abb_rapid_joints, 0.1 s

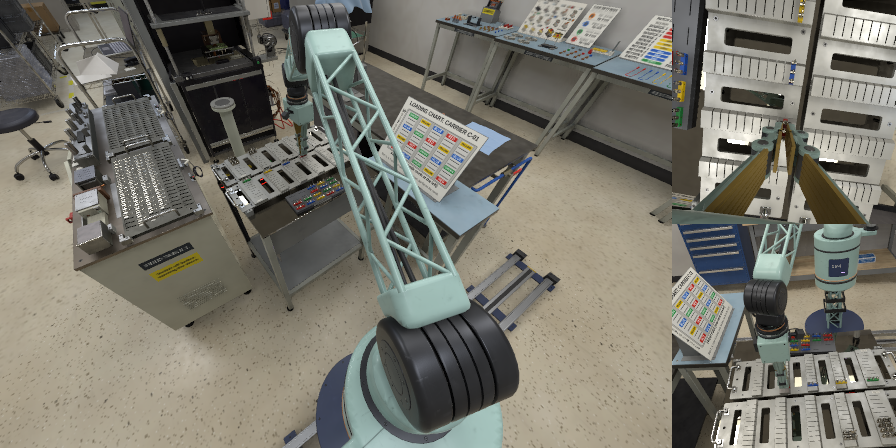R joints 17 66 57 0 57 69, 1018 -299 70, 0 0 -100, 100 7 0, 6. Torso joints 147. Camera 43 167 795, 53 -36 -77, -56 -83 0
MoveAbsJ [16.9,65.8,56.7,0.2,57.4,68.9], vmax, fine, tool0;
g_MoveTo 6.3;
Set_torso [147.4];

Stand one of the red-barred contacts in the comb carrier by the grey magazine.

MoveAbsJ [16.9,65.9,56.6,0.2,57.5,69.0], vmax, fine, tool0;
g_MoveTo 21.6;
